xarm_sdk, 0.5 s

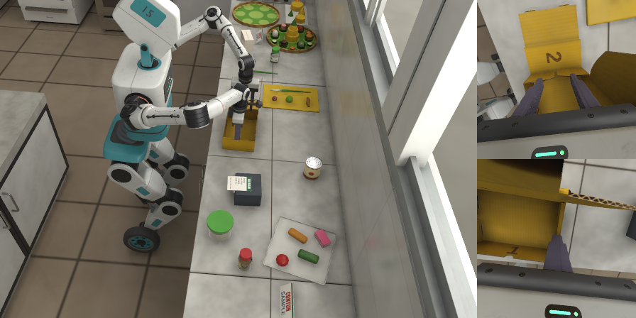R 460 -96 85, 0 0 -100, -5 -100 0, 0. L 479 121 79, 1 0 -100, 100 -5 1, 61. Base. Camera 477 -1505 1434, 0 69 -73, 100 6 5
right.set_servo_cartesian([460.5, -96.4, 85.4, -179.8, 0.3, -2.8])
right.set_gripper_position(0)
left.set_servo_cartesian([479.5, 121.3, 79.5, 179.6, 0.0, 87.4])
left.set_gripper_position(408)
base.move(0.0, 0.0, 0.0)

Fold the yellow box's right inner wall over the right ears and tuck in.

right.set_servo_cartesian([467.3, -96.9, 80.0, -180.0, 0.3, -2.8])
right.set_gripper_position(193)
left.set_servo_cartesian([479.0, 122.3, 71.0, 180.0, -0.1, 87.3])
left.set_gripper_position(413)
base.move(0.1, 0.0, 0.0)
